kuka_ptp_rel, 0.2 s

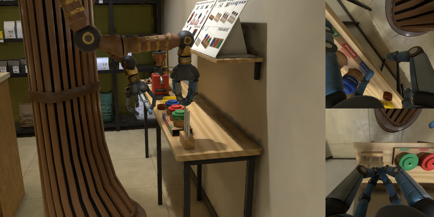R joints -23 15 -25 79 6 -93 -39, 504 136 196, 0 1 -100, 8 100 1, 1, tips 0 -9 177, 10 0 177, 0 11 177, -10 0 177. L joints -1 -49 1 107 -8 -44 55, 173 283 69, 25 11 -96, -61 -76 -24, 60, tips 0 40 171, 146 0 157, 0 -39 171, -143 0 160. Torso joints 741. Base. Camera 1163 -1161 578, -50 82 -27, 86 51 -2

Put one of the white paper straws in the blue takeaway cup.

R: PTP_REL {A1 0.11, A2 -1.08, A3 0.05, A4 3.76, A5 -0.42, A6 -2.66, A7 1.12}
R: GRIP(0.0)
L: GRIP(59.7)
